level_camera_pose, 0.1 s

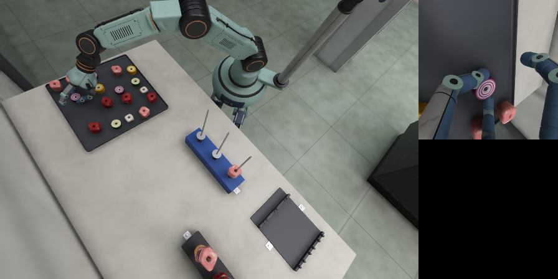R -420 721 471, -43 82 -37, -89 -45 4, 58, tips 0 -7 147, 50 29 147, -39 23 147. Base. Camera 743, 15 90 42, 99 -16 0
R395680368457582463411455504058t500500500i500500500m500500500 B500500500

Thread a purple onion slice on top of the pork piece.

R395679368457582463411455504043t500504498m506495499
